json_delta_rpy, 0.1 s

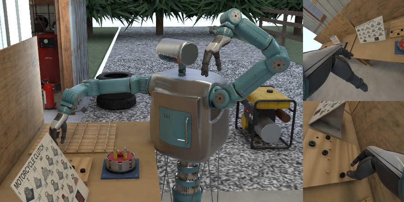R 608 -328 118, -1 -1 -100, 100 10 -1, 9, tips 15 30 124, 16 64 126, 7 43 74. L 325 306 496, 0 0 -100, -100 0 0, 96, tips 15 12 123, 21 -106 124, 4 -106 125. Base. Camera 1563 1000 776, -75 -60 -28, -63 78 0

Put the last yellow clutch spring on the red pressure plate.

{"right": {"position": {"x": 12.7, "y": -19.0, "z": -3.1}, "rotation": {"roll": 0.1, "pitch": 0.0, "yaw": -2.0}}}
